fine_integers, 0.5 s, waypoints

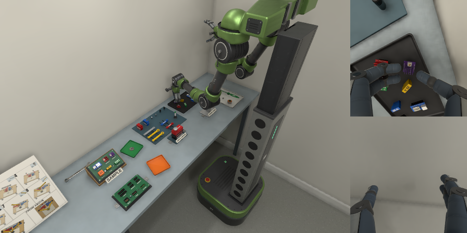R 614 -314 463, 96 -17 -21, 20 -4 98, 126, tips 0 -75 146, 12 74 147, -12 74 147. L 576 81 33, -3 2 -100, 88 -47 -3, 28, tips 0 23 129, 12 -22 130, -12 -22 130. Base. Camera -409 1086 1077, 53 -54 -65, -72 -70 -1
61439,-31381,46280,14495,12198,9883,12610,0,-7485,14559,1151,7368,14672,-1152,7368,14672,57648,8094,3282,-26698,-16043,220,2783,0,2306,12943,1152,-2187,13023,-1152,-2187,13022,0,0,0

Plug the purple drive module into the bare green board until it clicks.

61437,-31380,46278,14494,12196,9885,12610,0,-7483,14560,1151,7361,14675,-1152,7361,14675,57727,8072,549,-26762,-15925,222,2818,0,2357,12974,1151,-2214,13035,-1152,-2214,13035,19,21,1
